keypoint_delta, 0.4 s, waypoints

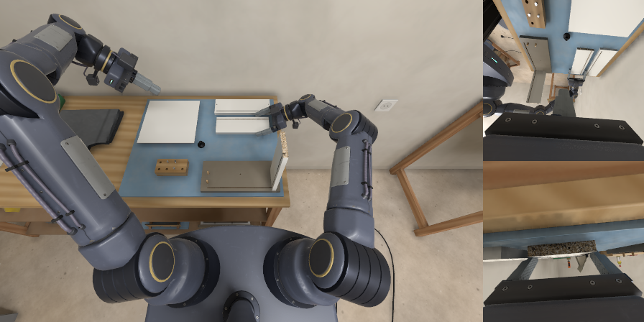R 76 718 607, -87 50 -1, 0 0 -100, 104. L -261 433 500, 71 71 0, 0 0 100, 0. Base. Head 0 60. Camera 746, 0 87 50, 100 0 0

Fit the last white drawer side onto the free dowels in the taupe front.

R500503500500502460500502540 L500500501499499504499500495 B500500500
